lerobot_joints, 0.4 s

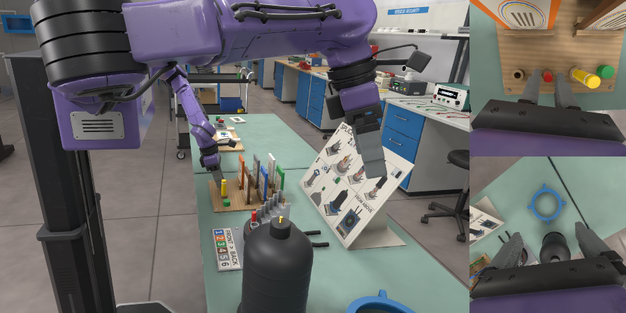R joints 143 71 45 104 63 95 19, 532 -416 395, 32 -12 -94, -35 -94 0, 94. L joints 54 68 76 128 10 67 54, 346 225 36, 29 -4 -95, -15 -99 0, 28. Torso joints 839. Base. Camera 250 -860 583, 13 92 -38, 99 -13 2
{"right_j1.pos": 143.3, "right_j2.pos": 71.3, "right_j3.pos": 45.3, "right_j4.pos": 103.6, "right_j5.pos": 62.7, "right_j6.pos": 95.4, "right_j7.pos": 18.8, "right_grip.pos": 100, "left_j1.pos": 54.2, "left_j2.pos": 68.1, "left_j3.pos": 75.5, "left_j4.pos": 127.7, "left_j5.pos": 9.6, "left_j6.pos": 67.3, "left_j7.pos": 54.1, "left_grip.pos": 30, "t1.pos": 839.2, "forward.pos": 0.0, "left.pos": 0.0, "turn_left.pos": 0.0}

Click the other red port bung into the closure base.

{"right_j1.pos": 143.3, "right_j2.pos": 71.3, "right_j3.pos": 45.3, "right_j4.pos": 103.6, "right_j5.pos": 62.7, "right_j6.pos": 95.4, "right_j7.pos": 18.8, "right_grip.pos": 100, "left_j1.pos": 54.2, "left_j2.pos": 68.1, "left_j3.pos": 75.5, "left_j4.pos": 127.7, "left_j5.pos": 9.5, "left_j6.pos": 67.3, "left_j7.pos": 54.1, "left_grip.pos": 0, "t1.pos": 839.1, "forward.pos": 0.0, "left.pos": 0.0, "turn_left.pos": 0.0}
